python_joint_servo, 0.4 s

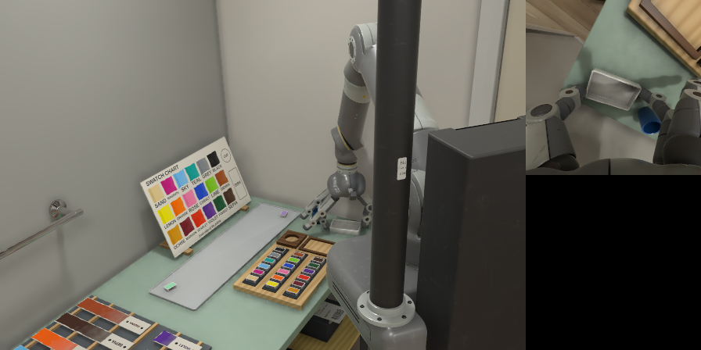R joints 7 52 -3 95 -4 39 -99, 634 -89 27, 1 2 -100, 27 96 2, 94, tips 0 -61 176, 30 121 161, 0 56 178, -30 125 157. Torso joints 772. Base. Camera -659 500 843, 88 -23 -41, -28 -96 -6
arm.servo_j([0.125, 0.900, -0.051, 1.650, -0.066, 0.685, -1.725])
arm.gripper.move(0.094)
arm.move_thumb(0.000, -0.061, 0.176)
arm.move_index(0.030, 0.121, 0.161)
arm.move_middle(0.000, 0.056, 0.178)
arm.move_ring(-0.030, 0.125, 0.157)
torso.move(0.772)
base.move(0.000, 0.000, 0.000)

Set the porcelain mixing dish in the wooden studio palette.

arm.servo_j([0.125, 0.896, -0.051, 1.651, -0.067, 0.689, -1.725])
arm.gripper.move(0.077)
arm.move_thumb(0.000, -0.053, 0.176)
arm.move_index(0.030, 0.111, 0.168)
arm.move_middle(0.000, 0.044, 0.177)
arm.move_ring(-0.030, 0.114, 0.166)
